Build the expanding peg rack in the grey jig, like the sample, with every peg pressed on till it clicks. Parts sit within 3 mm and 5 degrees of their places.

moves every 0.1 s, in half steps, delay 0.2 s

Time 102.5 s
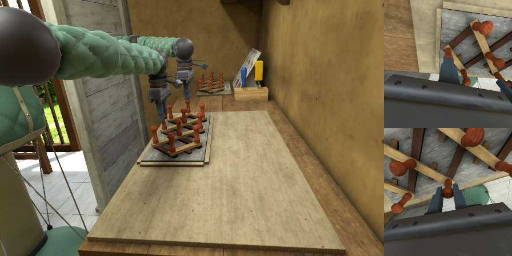C522 R465577462501600500477500403022e429501342 L489570507500600500477500403000e413508608

L497530500501500502500
R497510500
hold
hold
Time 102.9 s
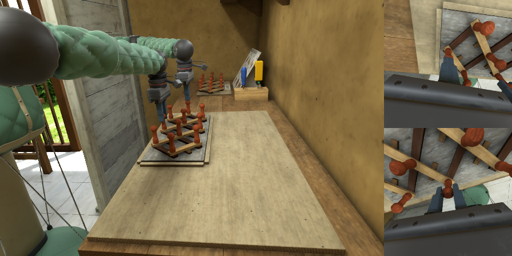C522 R465577462502600500477501403023e429501343 L489571507501600500477500403000e413509607

R497504500 L496514498
R497498500500500503515 L496500498
L496498498
hold
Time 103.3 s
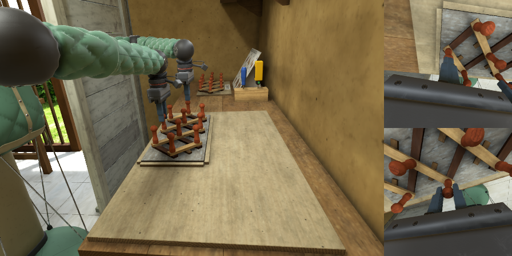C522 R465577462500600500477500403022e429501343 L489571507500600500477500403000e413509607

hold
R495490497 L496494498
R496476498 L498480504
R498456497 L502464516
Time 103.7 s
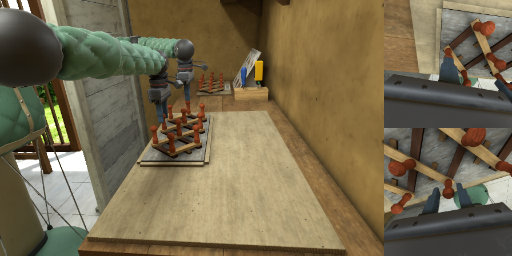C522 R465577462500600500477500403037e429501343 L489571507500600500477500403000e413509608

R499432486 L512454544
R503422468 L520456571e473492521
R511440436 L525468584e472492519
R514466408500500500532e473492433 L525482584500500500540
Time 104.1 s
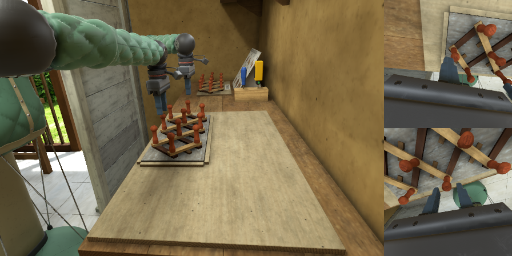C522 R466565459500600500477500403037e428495339 L492563516500600500477500403000e408507611

R518492390e467504422 L522492567500500500540
R521492387 L515492545502500499540
R519500388 L504498522502500499540
R518498390 L501498507500500500530
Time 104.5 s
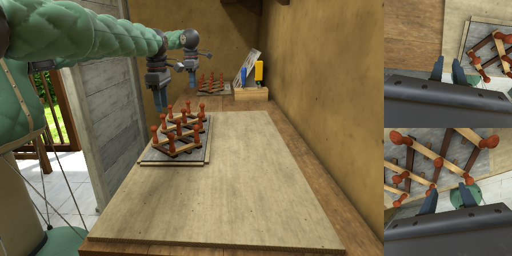C522 R470561438500600500477500403069e420492322 L497561530500600500477500403040e402506615

R518498387
R519498388e458510434
R519498388e460504442
R519496391
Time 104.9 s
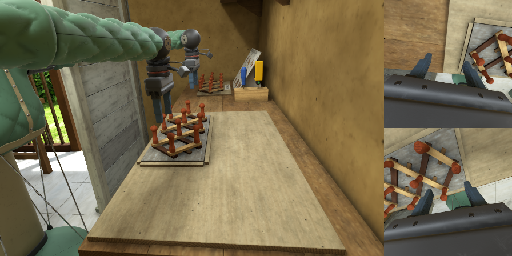C522 R474561415500600500477500403069e410494306 L497561531500600500477500403070e402507616

R517498395
R516498404
R512498427
R507498451
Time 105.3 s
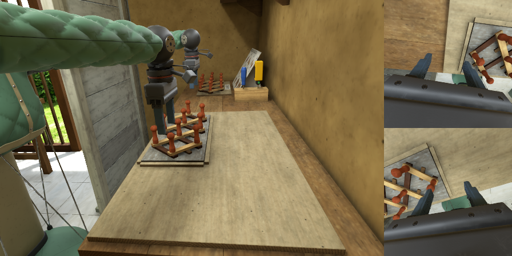C522 R478561393500600500477500403069e401495294 L497561531500600500477500403070e402507616

R503498478
hold
hold
hold
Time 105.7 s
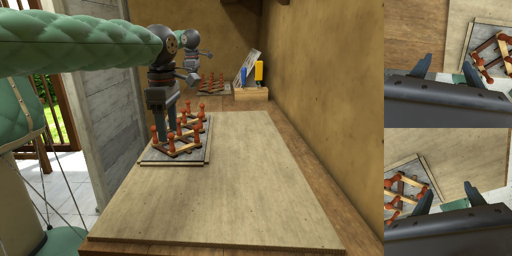C522 R480561387500600500477500403069e398495291 L497561531500600500477500403070e402507616

hold
hold
L496496498
L496494498
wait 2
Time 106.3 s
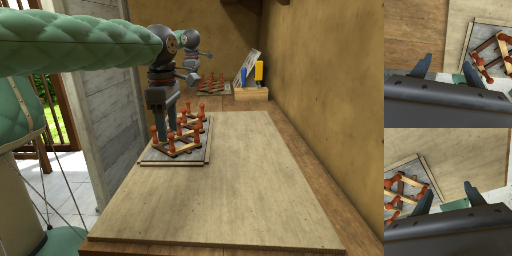C522 R480561387500600500477500403069e398495291 L497561531500600500477500403070e402507616

hold
hold
hold
hold
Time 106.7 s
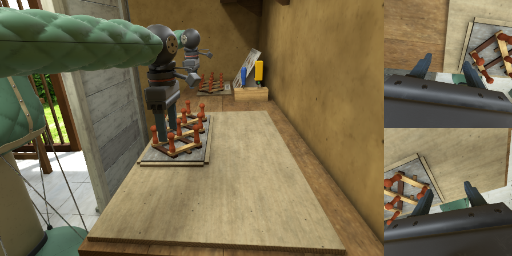C522 R480561387500600500477500403069e398495291 L497561531500600500477500403070e402507616

hold
hold
hold
hold
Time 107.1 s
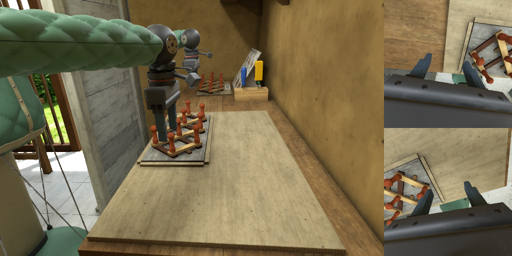C522 R480561387500600500477500403069e398495291 L497561531500600500477500403070e402507616

done
